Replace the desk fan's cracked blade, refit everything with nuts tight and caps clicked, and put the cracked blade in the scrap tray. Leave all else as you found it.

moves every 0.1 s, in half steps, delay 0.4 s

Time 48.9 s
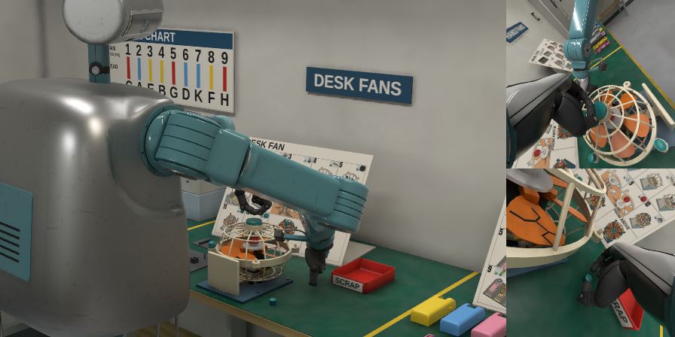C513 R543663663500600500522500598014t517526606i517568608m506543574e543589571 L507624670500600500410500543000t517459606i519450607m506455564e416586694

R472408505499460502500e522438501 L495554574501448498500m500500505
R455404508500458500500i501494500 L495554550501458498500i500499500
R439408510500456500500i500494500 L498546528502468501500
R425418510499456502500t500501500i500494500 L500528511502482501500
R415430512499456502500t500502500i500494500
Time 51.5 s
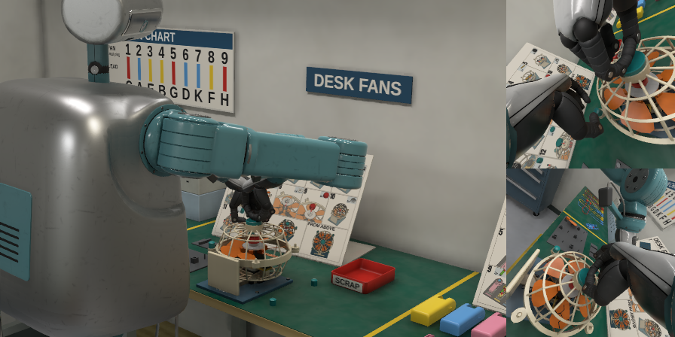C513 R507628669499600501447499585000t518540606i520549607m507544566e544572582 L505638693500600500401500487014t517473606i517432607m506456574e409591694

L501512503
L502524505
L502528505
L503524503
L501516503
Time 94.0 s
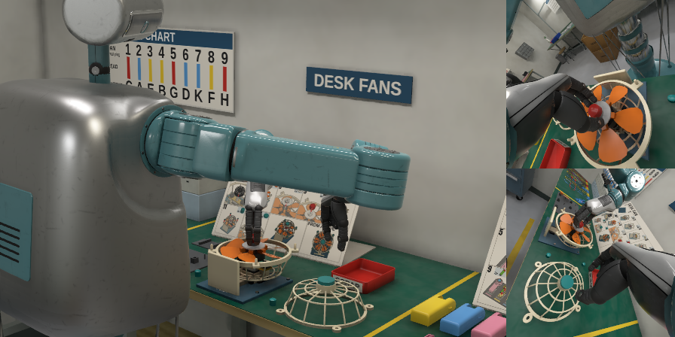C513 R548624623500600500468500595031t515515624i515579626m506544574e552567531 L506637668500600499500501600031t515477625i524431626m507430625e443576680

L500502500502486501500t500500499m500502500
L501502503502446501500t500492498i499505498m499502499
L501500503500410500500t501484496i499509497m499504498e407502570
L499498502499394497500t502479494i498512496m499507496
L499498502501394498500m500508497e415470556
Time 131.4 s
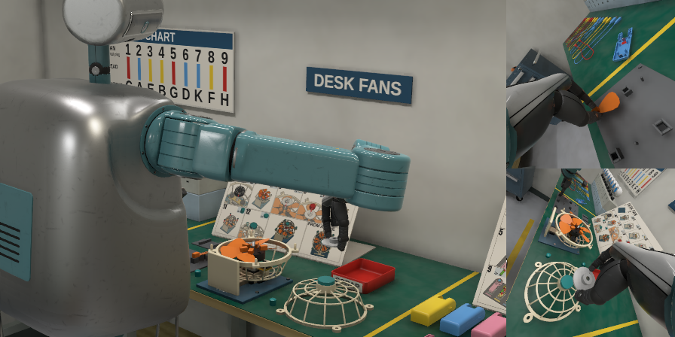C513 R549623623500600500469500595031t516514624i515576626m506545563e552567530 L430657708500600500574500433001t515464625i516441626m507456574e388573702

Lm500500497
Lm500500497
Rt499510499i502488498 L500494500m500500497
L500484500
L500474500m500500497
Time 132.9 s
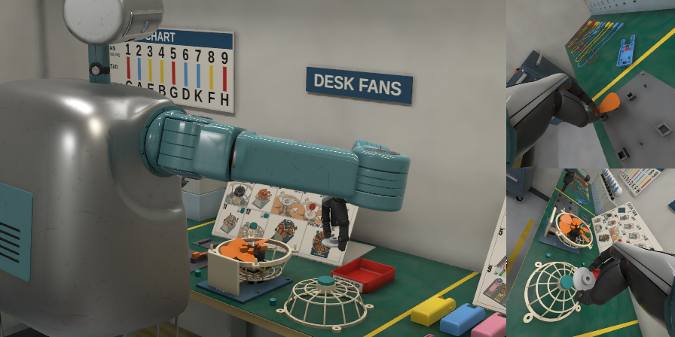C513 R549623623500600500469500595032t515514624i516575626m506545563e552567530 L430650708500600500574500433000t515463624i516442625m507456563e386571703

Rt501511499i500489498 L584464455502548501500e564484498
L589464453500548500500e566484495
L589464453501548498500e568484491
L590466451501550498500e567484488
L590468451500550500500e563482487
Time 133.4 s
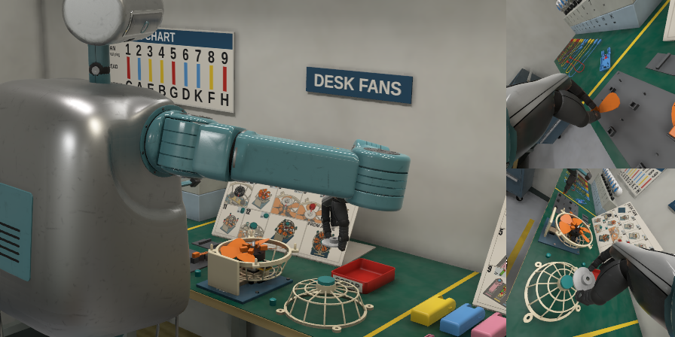C513 R549623623500600500469500595032t515514624i516575626m506545563e552567530 L443645700500600501554501416000t515463624i516442625m507456563e395569703

L591470453501550498500e562478484
L589472453501548498500e562478480
L590474451501548498500
L593476450501550498500
L593480450501550498500
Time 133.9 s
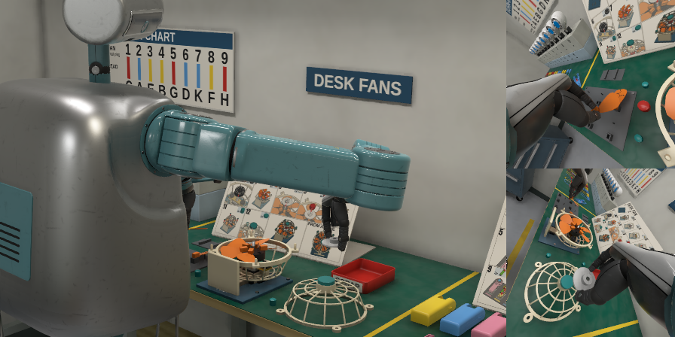C513 R549623623500600500469500595032t515513624i515575626m506545563e552567530 L469635687500600502508502400000t515463624i516442625m507456563e415563700

L593486450499548497500e549486474
L593494450499548497500e548488471
L589508453501548498500e544500471
L581524457501546498500e536514474
L554538472499538497500e521522483
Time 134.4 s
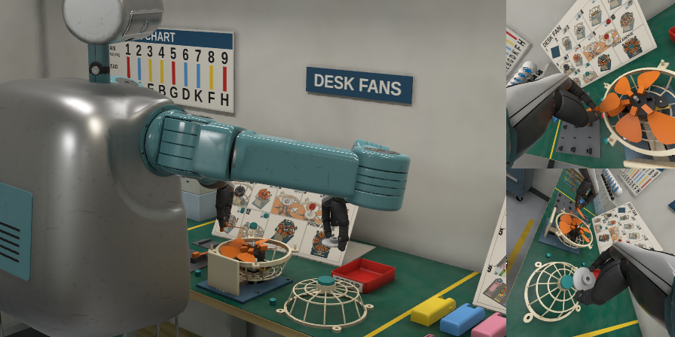C513 R549623623500600500469500595032t515513624i515575626m506545563e552567530 L493630673502600502465502407000t515463624i516442625m507456563e430559693

L528542486499528497500
L509530495
L501512498498506499500
hold
L499502502500500500500
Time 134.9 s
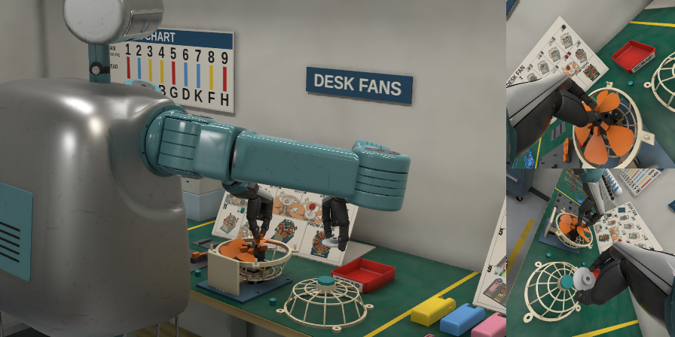C513 R549623623500600500469500595032t515513624i515575626m506545563e552567530 L511636664503600501433503425000t515463624i516442625m507456563e438562687

hold
hold
hold
L499504497499500497500
L499510497497500497500
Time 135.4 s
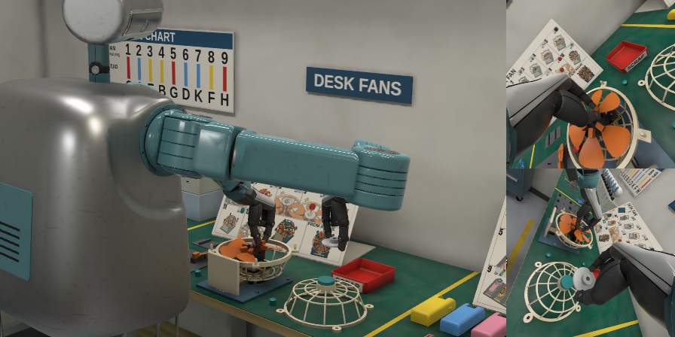C513 R548623623500600500469500595032t515513624i515575626m506545563e552567530 L511637664503600501432503427000t515463624i516442625m507456563e438563687

L498514499
L499516502
L500518500
L500518500
L500510500t502490497m500499499
L500504500
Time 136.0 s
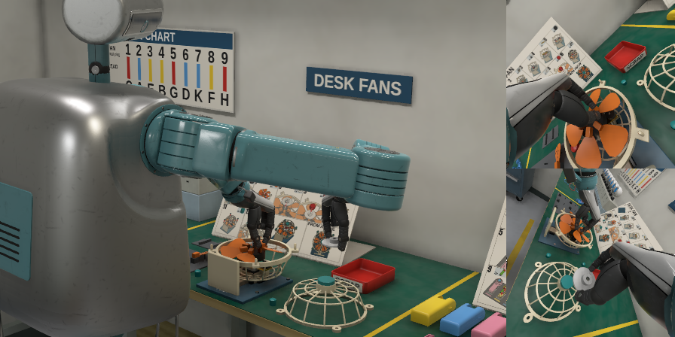C513 R549623623500600500469500595032t515513624i515575626m506545563e552567530 L511639663505600500432503427000t515463624i516442625m507456563e437565688

hold
hold
Lt501492498i501508498
Lt500497499i500503499
Lt500501500i500499500
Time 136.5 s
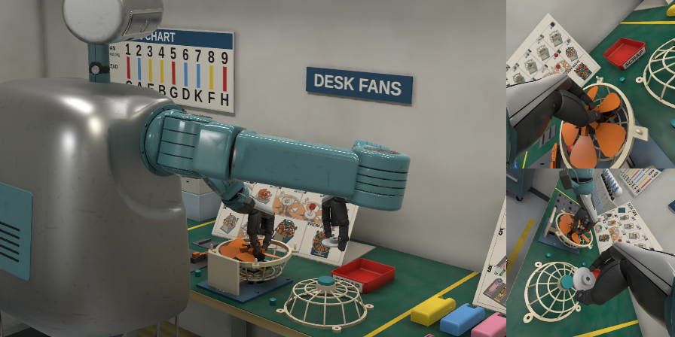C513 R549623623500600500469500595032t515513624i515575626m506545563e552567530 L511642663505600500432503427000t515463624i516442625m507455563e437567687

L500500500t500501500i500499500
Lt500502500i500498500
hold
hold
Lt500501500m500500502
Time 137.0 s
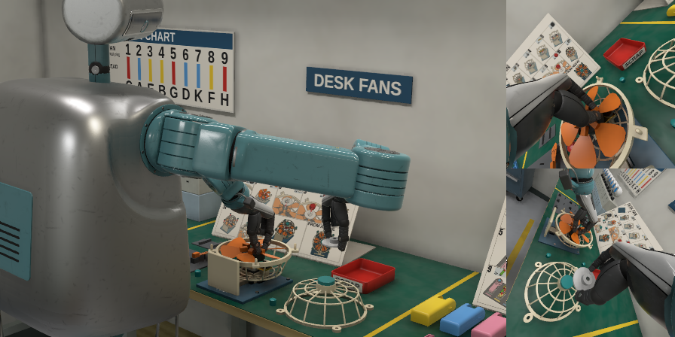C513 R549623623500600500469500595032t515513624i515575626m506545563e552567530 L511642663505600500432503427002t515465624i516441625m507455562e437567687

R498500504500502500500 Lt500502500i500499500
R486502516 L500492500m500501507
R471506531 L500484500m500503506
R454510549 L500476500m499501507
R441514563500502500500e507506562 L498470504m499500505e498476505
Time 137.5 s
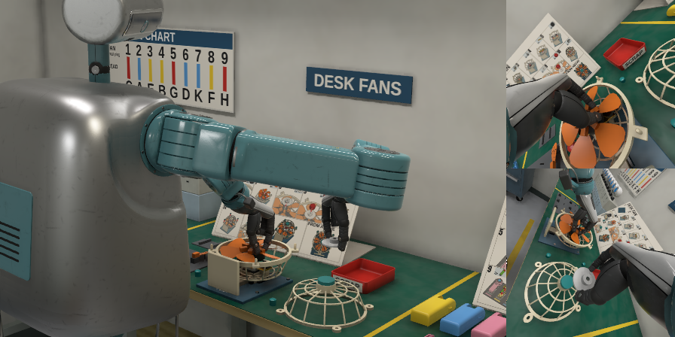C513 R549623623500600500469500595032t515513624i515575626m506545563e552567531 L511642663505600500432503427004t515466624i516439625m507455563e437567687

R432514572 L487466514e487470514
R431514576501504498500 L471464526499500502500m500500502e472468523
R429516575 L447472544500500504500e446472537
R429516575 L428482562m500500501e422476546
R429520575502502501500 L420494571501498503500e411482546
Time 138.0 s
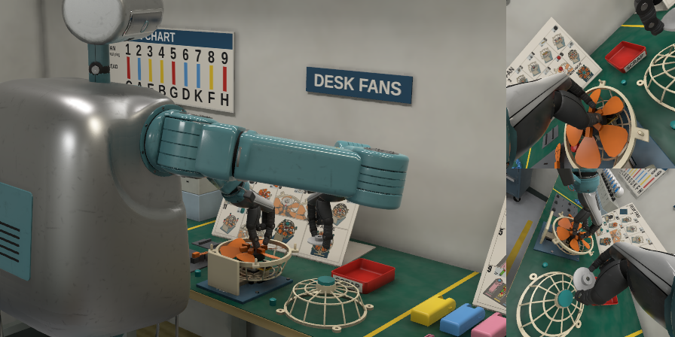C513 R538626635500600499470500595032t515513624i515575626m506545563e554569544 L510637664505600500432503427005t515468624i516439625m506457572e436562689

R431520576502504501500 L419500573500498504500e408486539
R432522572 L420506571e406490532
R436524568500502500500 L423508568e411496523
R449524554 L436508554500500504500e425498516
R466522537501502498500 L453506540e448496509
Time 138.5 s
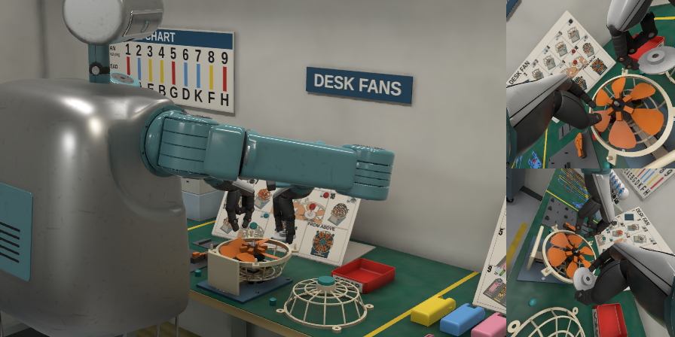C513 R520630655500600500473500596032t515513624i515575626m506545563e550573567 L494632678503600500432502427005t515468624i516439625m506457574e417557699

R484516517 L475504522
Rt499511499i502489498
R500500500502500501500 L500500500
hold
hold
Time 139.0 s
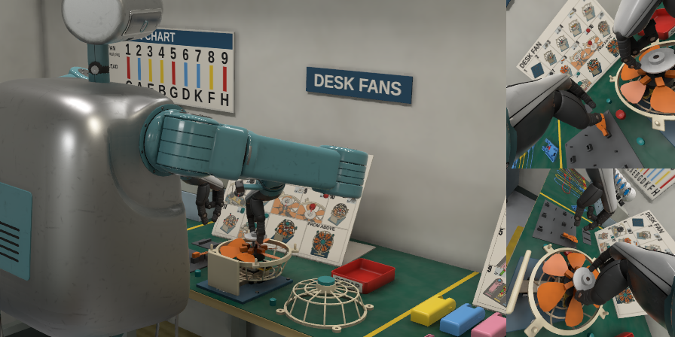C513 R507636669500600499474501597032t515513624i515575626m506545563e543577581 L478634693500600500432500427005t515468624i516439625m506457574e400556704

Lt500502501i499497501m500500501
Lt500511502i500486503m500499512
Lt500526502i502472502m499488532
Lt500537499i506465499m498460547
Rt502511499i501490499 Lt500534497i506470496m501441538
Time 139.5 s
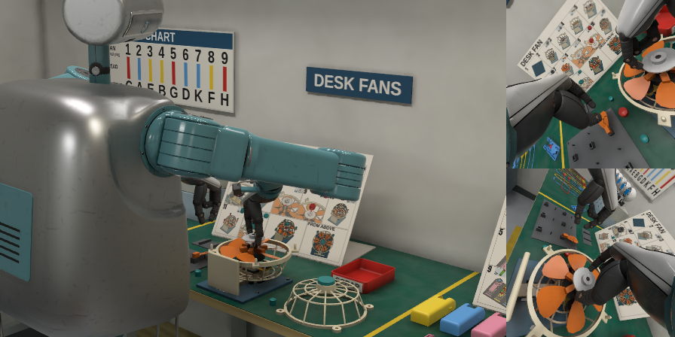C513 R506637669500600500475500597032t514513624i516575625m506545563e544578581 L478634693500600500432500427005t515468624i516439625m506457574e400556704

Li506482496m501453518
Lm502471503
Lm501489499
hold
hold
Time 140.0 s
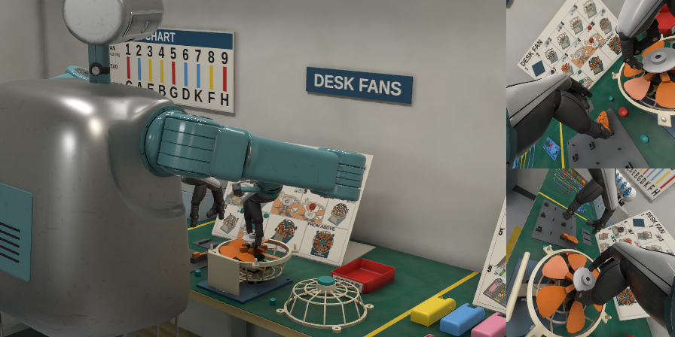C513 R506637669500600500474500597032t514513624i516575626m506545563e544578581 L478634693500600500432500427087t515507625i521399626m505412626e400556704

hold
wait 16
Rt502511499i500490498
hold
hold
hold
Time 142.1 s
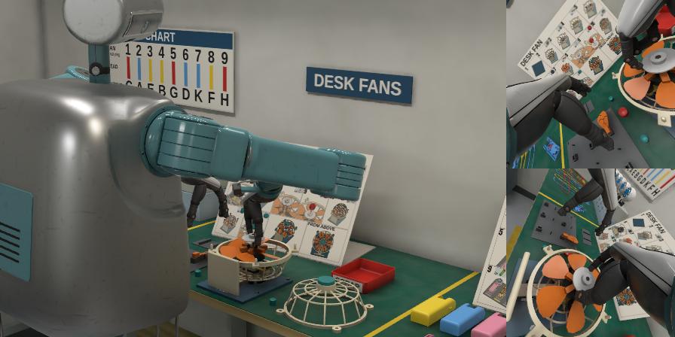C513 R506637669500600500474500597032t515513624i516575626m506545563e544578581 L478634693500600500432500427096t515512623i523394624m507394625e400556704

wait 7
Rt499512499
hold
hold
hold
hold
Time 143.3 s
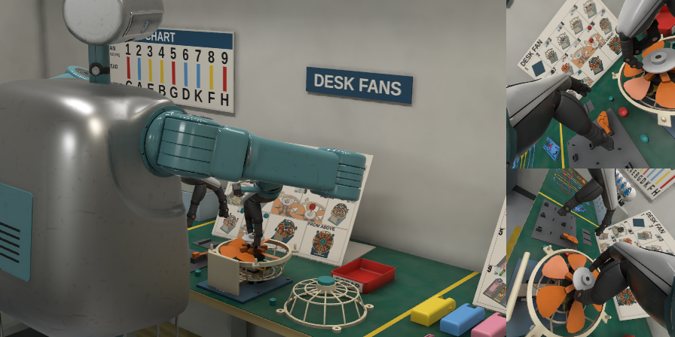C513 R506637669500600500474500597032t517513624i515575625m506545563e544578581 L478634693500600500432500427096t515512623i523394624m507394625e400556704

hold
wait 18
R501504498 L508522497t500493501i500507501m500503500
R501508498 L516546494t500487501i500513501m500509500
R503512499 L526572490500498500500t500485501i500515501m500512500
R502514501t499511499i502489499 L531584490t500487500i500513500m500512500e550552487
